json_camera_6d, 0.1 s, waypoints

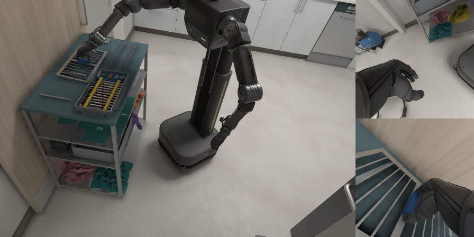R -589 -363 1546, -19 67 72, -97 -23 -5, 38, tips 13 6 105, 13 76 107, 5 37 58, -8 34 52, -18 33 47. L 245 166 1571, 10 58 81, 82 -51 26, 30, tips 13 -18 105, 18 -61 105, 3 -60 105, -10 -61 102, -23 -62 92. Base. Camera 1807, 11 -69 -72
{"right": {"position": [-0.589, -0.363, 1.546], "rotation": [-0.132, 0.705, -0.697, -0.972, -0.228, -0.046], "gripper": 0.038, "thumb": [0.013, 0.006, 0.105], "index": [0.013, 0.076, 0.107], "middle": [0.005, 0.037, 0.058], "ring": [-0.008, 0.034, 0.052], "little": [-0.018, 0.033, 0.047]}, "left": {"position": [0.245, 0.166, 1.571], "rotation": [-0.562, -0.639, 0.525, 0.821, -0.508, 0.261], "gripper": 0.030, "thumb": [0.013, -0.018, 0.105], "index": [0.018, -0.061, 0.105], "middle": [0.003, -0.060, 0.105], "ring": [-0.010, -0.061, 0.102], "little": [-0.023, -0.062, 0.092]}, "base": [0.000, 0.000, 0.000]}

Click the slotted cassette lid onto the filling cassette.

{"right": {"position": [-0.584, -0.387, 1.517], "rotation": [-0.132, 0.700, -0.701, -0.974, -0.223, -0.040], "gripper": 0.021, "thumb": [0.013, 0.020, 0.104], "index": [0.013, 0.065, 0.107], "middle": [0.005, 0.037, 0.056], "ring": [-0.008, 0.034, 0.050], "little": [-0.018, 0.034, 0.045]}, "left": {"position": [0.245, 0.166, 1.571], "rotation": [-0.562, -0.638, 0.527, 0.821, -0.506, 0.263], "gripper": 0.030, "thumb": [0.013, -0.018, 0.104], "index": [0.018, -0.060, 0.105], "middle": [0.003, -0.060, 0.104], "ring": [-0.010, -0.061, 0.102], "little": [-0.023, -0.062, 0.092]}, "base": [0.000, 0.000, 0.000]}
